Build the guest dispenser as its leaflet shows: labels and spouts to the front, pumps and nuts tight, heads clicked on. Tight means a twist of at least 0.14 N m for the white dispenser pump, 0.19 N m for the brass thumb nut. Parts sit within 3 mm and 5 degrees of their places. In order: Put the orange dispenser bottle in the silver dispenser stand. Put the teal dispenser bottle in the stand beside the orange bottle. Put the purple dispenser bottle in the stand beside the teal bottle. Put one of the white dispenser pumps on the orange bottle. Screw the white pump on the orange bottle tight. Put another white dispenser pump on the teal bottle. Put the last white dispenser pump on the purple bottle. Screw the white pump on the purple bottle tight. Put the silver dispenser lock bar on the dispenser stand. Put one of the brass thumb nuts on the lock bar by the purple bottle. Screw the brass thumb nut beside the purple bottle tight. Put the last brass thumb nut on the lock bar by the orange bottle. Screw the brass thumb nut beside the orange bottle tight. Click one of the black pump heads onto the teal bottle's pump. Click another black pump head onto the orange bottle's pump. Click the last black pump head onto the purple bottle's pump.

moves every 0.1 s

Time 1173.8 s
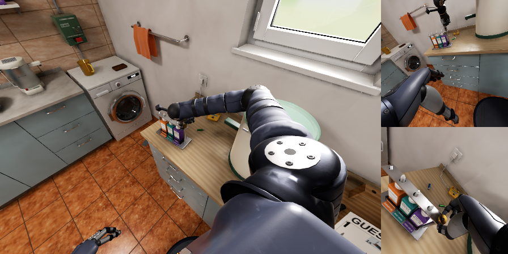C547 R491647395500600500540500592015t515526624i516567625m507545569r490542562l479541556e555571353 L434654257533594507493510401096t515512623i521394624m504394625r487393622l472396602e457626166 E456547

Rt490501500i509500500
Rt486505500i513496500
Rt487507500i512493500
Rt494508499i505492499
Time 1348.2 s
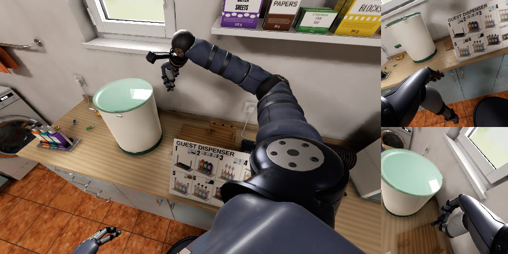C547 R476582393500600500450500587016t515532624i524562625m506563625r490543556l478542551e564561353 L434655257533594507493510401096t515512623i521394624m504394625r487393622l472396602e457626166 E456547

R476487479500512500500
R486494488500507500500
hold
hold
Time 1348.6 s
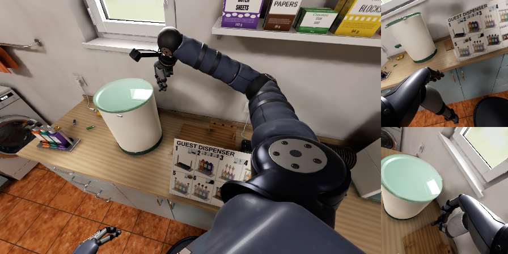C547 R471580389500600500458500591016t515532624i524562625m506563625r490543556l478542551e556562355 L434655257533594507493510401096t515512623i521394624m504394625r487393622l472396602e457626166 E456547

hold
R500500500
hold
R498500499
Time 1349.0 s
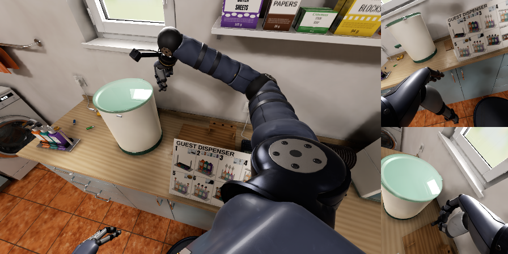C547 R471580389500600500458500591016t515532624i524562625m506563625r490543556l478542551e556562355 L434655257533594507493510401096t515512623i521394624m504394625r487393622l472396602e457626166 E456547

R498500499
hold
hold
hold
B500500507
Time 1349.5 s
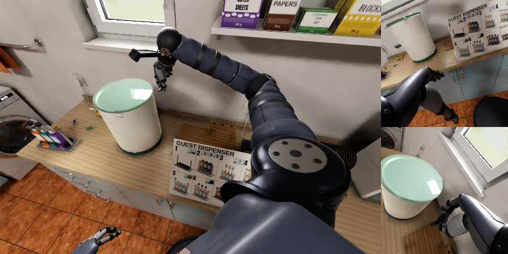C547 R470580389500600500458500591016t515532624i524562625m506563625r490543556l478542551e555562355 L434655257533594507493510401096t515512623i521394624m504394625r487393622l472396602e457626166 E456547

B500500519
B500500534
R497500499 B500500547
B500500557
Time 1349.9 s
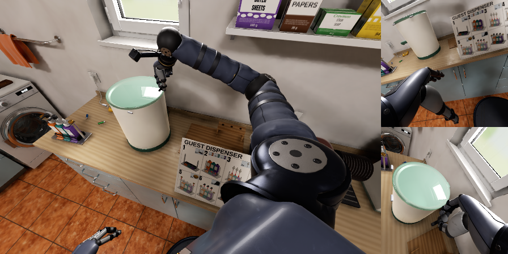C547 R470580389499600500458500591016t515532624i524562625m506563625r490543556l478542551e555562355 L434655257533594507493510401096t515512623i521394624m504394625r487393622l472396602e457626166 E456547

Rt502517494i498490496 L499500498 B500500565
L499500498 B500500570
R500499499 B500500574
B500500574
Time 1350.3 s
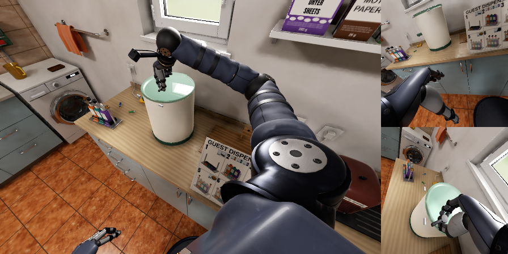C547 R470580389500600500458500591016t515531624i524561625m506563624r490543556l478542551e555562355 L434655257533594507493510401096t515512623i521394624m504394625r487393622l472396602e457626166 E456547

B500500571
B500500565
B500500557
B500500546
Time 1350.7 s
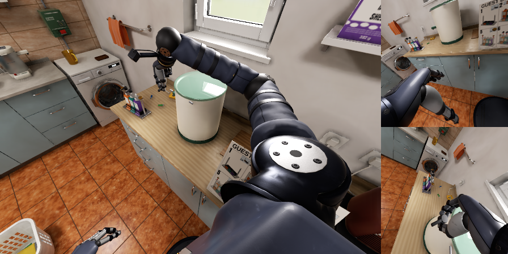C547 R470580389500600500458500591016t515531624i524561625m506563624r490543556l478542551e555562355 L434655257533594507493510401096t515512623i521394624m504394625r487393622l472396602e457626166 E456547

R502500500 L501500501 B500500534
B500500521
R502500501 B501500509
R503500501 L501499501 B507500501
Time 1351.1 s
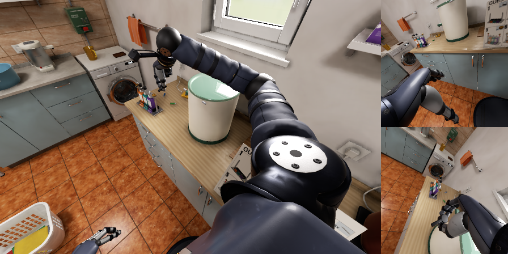C547 R470580389500600500458500591016t515531624i524561625m506563624r490543556l478542551e555562355 L434655257533594507493510401096t515512623i521394624m504394625r487393622l472396602e457626166 E456547

B518500499
B531500499
B542500500
B551500500
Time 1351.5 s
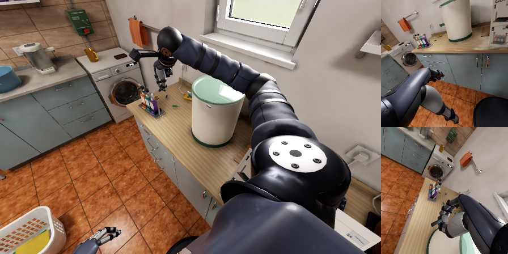C547 R470579389499600501458499591016t515531624i524561625m506563624r490543556l478542551e554562356 L434654258533594508493510401096t515512623i521394624m504394625r487393622l472396602e456626167 E456547

B557500500
B562500500
L501500499 B564500500
B564500500
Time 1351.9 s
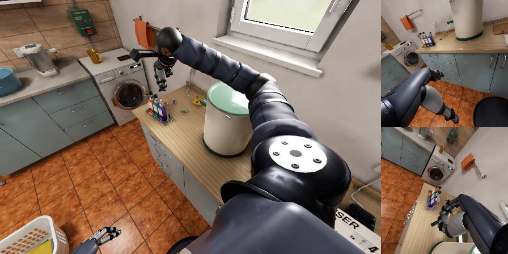C547 R471580389500600500458500591016t515531624i524561625m506563624r490543556l478542551e555562355 L434655257533594507493510401096t515512623i521394624m504394625r487393622l472396602e457626166 E456547

B560500500
R499500500 B555500500
B547500500
B538500500
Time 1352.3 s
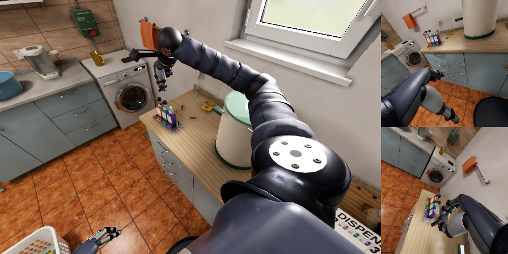C547 R471580389500600500458500591016t515531624i524561625m506563624r490543556l478542551e556562354 L434655257533594507493510401096t515512623i521394624m504394625r487393622l472396602e458626165 E456547

B526500500
B514500500
B504500505
B500500519
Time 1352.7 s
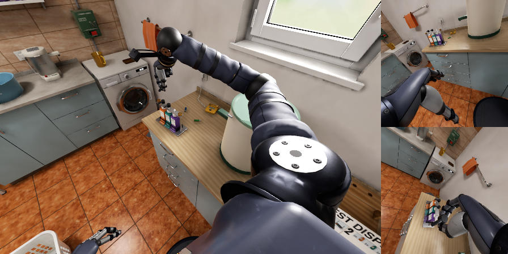C547 R471580389500600500458500591016t515531624i524561625m506563624r490543556l478542551e556562354 L434655257533594507493510401096t515512623i521394624m504394625r487393622l472396602e458626165 E456547

R501498497 B499500537
B499500548
R495501500 L497501500 B500500549
B500500540
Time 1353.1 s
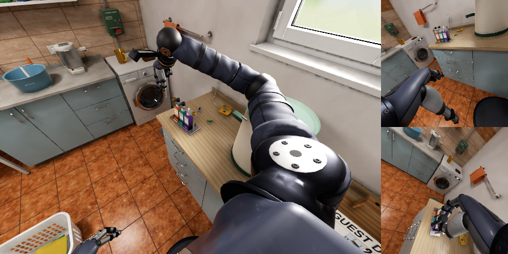C547 R470580389500600500458500591016t515531624i524561625m506563624r490543556l478542551e552562356 L434655257533594507493510401096t515512623i521394624m504394625r487393622l472396602e458626165 E456547

B500500523
R504499500
R506499501 L503499501
hold
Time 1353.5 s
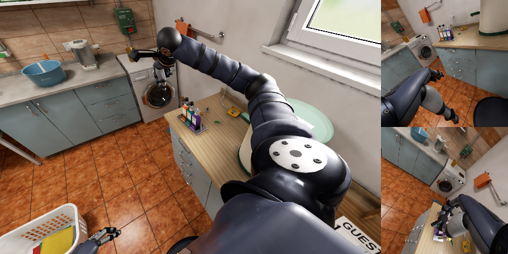C547 R470580389500600500458500591016t515531624i524561625m506563624r490543556l478542551e555562355 L434655257533594507493510401096t515512623i521394624m504394625r487393622l472396602e457626166 E456547

hold
hold
hold
hold
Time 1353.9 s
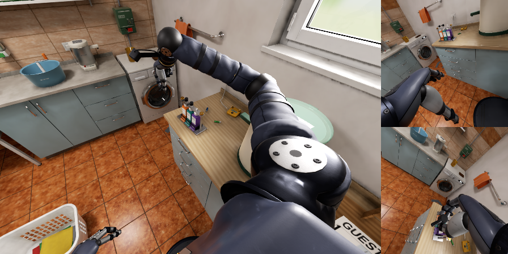C547 R471580389500600500458500591016t515531624i524561625m506563624r490543556l478542551e556562355 L434655257533594507493510401096t515512623i521394624m504394625r487393622l472396602e457626166 E456547

hold
hold
R501501501
R506505506500501500500
